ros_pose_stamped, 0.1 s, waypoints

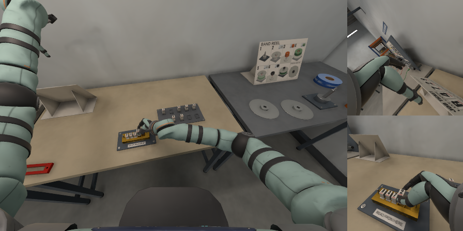R 421 180 926, -15 68 -72, 98 21 0, 7, tips 13 25 104, 13 51 105, 6 38 53. L 614 580 1231, 19 29 -94, -6 -95 -31, 81, tips 13 10 103, 18 -89 104, 3 -89 105. Base. Head 0 47. Camera 108 2 1428, 64 0 -77, 0 -100 0
right_pose: {position: {x: 0.4215, y: 0.1800, z: 0.9262}, orientation: {x: -0.582, y: -0.722, z: -0.234, w: 0.291}}
right_gripper: {position: 0.0067}
right_thumb: {thumb_x: 0.0129, thumb_y: 0.0251, thumb_z: 0.1042}
right_index: {index_x: 0.0130, index_y: 0.0506, index_z: 0.1051}
right_middle: {middle_x: 0.0055, middle_y: 0.0381, middle_z: 0.0528}
left_pose: {position: {x: 0.6143, y: 0.5803, z: 1.2306}, orientation: {x: -0.984, y: 0.043, z: -0.089, w: 0.152}}
left_gripper: {position: 0.0806}
left_thumb: {thumb_x: 0.0127, thumb_y: 0.0103, thumb_z: 0.1033}
left_index: {index_x: 0.0178, index_y: -0.0890, index_z: 0.1043}
left_middle: {middle_x: 0.0034, middle_y: -0.0895, middle_z: 0.1053}
base: {forward: 0.0000, left: 0.0000, turn_left: 0.000}
head: {pan: 0.002, tilt: 0.812}

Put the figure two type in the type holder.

right_pose: {position: {x: 0.4218, y: 0.1801, z: 0.9244}, orientation: {x: -0.579, y: -0.725, z: -0.234, w: 0.291}}
right_gripper: {position: 0.0000}
right_thumb: {thumb_x: 0.0138, thumb_y: 0.0358, thumb_z: 0.1013}
right_index: {index_x: 0.0145, index_y: 0.0399, index_z: 0.1014}
right_middle: {middle_x: 0.0055, middle_y: 0.0382, middle_z: 0.0527}
left_pose: {position: {x: 0.6146, y: 0.5802, z: 1.2307}, orientation: {x: -0.983, y: 0.042, z: -0.089, w: 0.152}}
left_thumb: {thumb_x: 0.0127, thumb_y: 0.0102, thumb_z: 0.1033}
base: {forward: 0.0007, left: -0.0005, turn_left: 0.000}
head: {pan: 0.013, tilt: 0.802}
